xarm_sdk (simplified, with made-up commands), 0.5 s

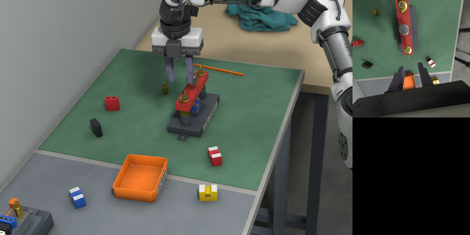R 688 -58 186, -1 0 -100, -98 -19 1, 34. Base. Camera 167 994 932, 37 -71 -59, -91 -40 -8
arm.set_servo_cartesian([687.8, -57.9, 185.7, 179.7, 0.0, -79.2])
arm.set_gripper_position(264)
base.move(0.0, 0.0, 0.0)

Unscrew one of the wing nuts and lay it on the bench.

arm.set_servo_cartesian([703.9, -78.6, 178.9, 179.7, 0.2, -86.6])
base.move(-0.1, 0.0, 0.0)
